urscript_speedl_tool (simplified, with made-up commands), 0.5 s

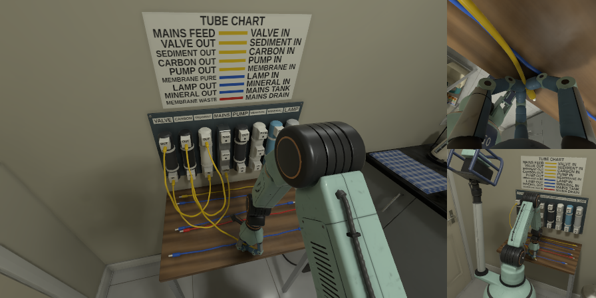R 99 737 315, -8 99 -14, 93 12 34, 1, tips 0 -2 132, 11 9 132, -8 4 131. Base. Head -8 36. Camera 1547, 0 59 81, 100 0 0

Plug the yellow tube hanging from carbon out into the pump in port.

speedl(in_tool([0.018, 0.014, -0.063, -0.07, 0.02, -0.31]), a=5)
rq_move(250)
set_thumb([0.000, 0.000, 0.000])
set_index([0.000, 0.000, 0.000])
set_middle([0.000, 0.000, 0.000])
set_base([0.000, 0.000, 0.000])
set_head([0.00, 0.00])
